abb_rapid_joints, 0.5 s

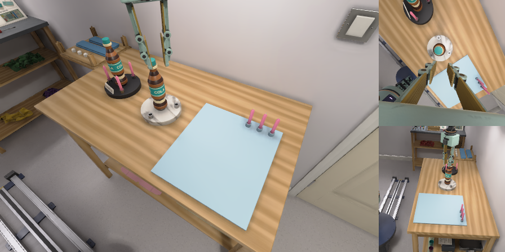R joints -6 29 105 0 46 139, 750 77 276, 1 0 -100, 73 -68 1, 39. Torso joints 151. Camera 365 -294 567, 53 36 -76, 53 -85 -3
MoveAbsJ [-6.1,28.8,105.1,0.0,45.6,139.1], vmax, fine, tool0;
g_MoveTo 38.9;
Set_torso [151.1];

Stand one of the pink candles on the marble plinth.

MoveAbsJ [1.8,33.6,101.9,0.1,44.4,122.3], vmax, fine, tool0;
